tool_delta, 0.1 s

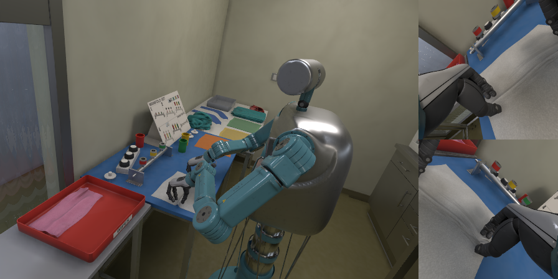R 37 709 1058, -2 100 1, -95 -2 30, 22, tips 15 13 124, 21 48 125, 4 51 125. L -25 708 871, -2 100 1, 95 2 -30, 21, tips 15 -14 125, 21 -47 124, 4 -53 126. Base. Camera 724, 7 41 91, 98 -17 0

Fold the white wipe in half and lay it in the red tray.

R500500501500500500498t500500500i500499499m500496500 L500501502500500500481t501481497i499506497m500505497 B500500500
